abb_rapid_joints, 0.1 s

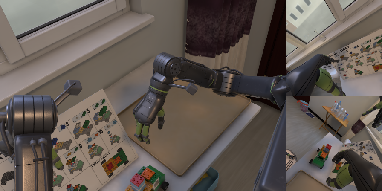R joints 55 25 -40 110 77 -93 -13, 421 -39 193, -2 0 -100, 18 98 0, 54, tips 15 13 124, 24 81 126, 6 81 126, -10 40 66, -21 39 59. L joints 95 48 -59 97 70 -98 42, 533 250 365, 0 0 -100, -100 0 0, 96, tips 15 12 123, 21 -106 124, 4 -106 125, -13 -107 122, -28 -104 102. Torso joints 372. Base. Camera 116 385 835, 45 -59 -67, -84 -53 -9
T_ROB_R: MoveAbsJ [55.3,25.5,-40.2,109.7,76.7,-92.6,-13.4], vmax, fine, tool0;
T_ROB_R: g_MoveTo 53.6;
T_ROB_R: Set_thumb [15.2,12.6,124.5];
T_ROB_R: Set_index [23.6,81.1,125.5];
T_ROB_R: Set_middle [6.0,81.4,125.6];
T_ROB_R: Set_ring [-9.7,40.3,66.2];
T_ROB_R: Set_little [-21.2,38.9,59.5];
T_ROB_L: MoveAbsJ [94.8,48.4,-59.3,97.3,69.9,-97.6,42.0], vmax, fine, tool0;
T_ROB_L: g_MoveTo 96.0;
T_ROB_L: Set_thumb [15.1,12.0,123.1];
T_ROB_L: Set_index [21.1,-105.6,124.2];
T_ROB_L: Set_middle [4.0,-106.2,125.3];
T_ROB_L: Set_ring [-12.5,-106.9,121.5];
T_ROB_L: Set_little [-28.1,-104.4,102.2];
Set_torso [371.6];
Set_base [0.0,0.0,0.0];

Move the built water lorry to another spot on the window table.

Stop;
